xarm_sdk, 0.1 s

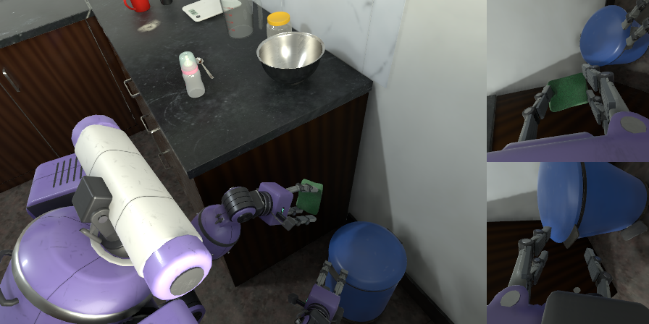R 606 -40 388, 68 49 -54, -52 -20 -83, 76. L 615 102 645, 80 0 -60, -57 -29 -77, 67. Camera 281 -356 1475, 23 63 -75, 87 -47 -13
right.set_servo_cartesian([605.6, -40.4, 388.1, -123.2, 6.7, -58.3])
right.set_gripper_position(503)
left.set_servo_cartesian([615.2, 102.4, 644.8, -127.9, -13.8, -79.8])
left.set_gripper_position(442)

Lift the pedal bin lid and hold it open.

right.set_servo_cartesian([604.6, -39.8, 384.8, -123.2, 6.7, -58.3])
left.set_servo_cartesian([615.3, 102.4, 645.0, -127.8, -13.8, -79.9])
left.set_gripper_position(438)
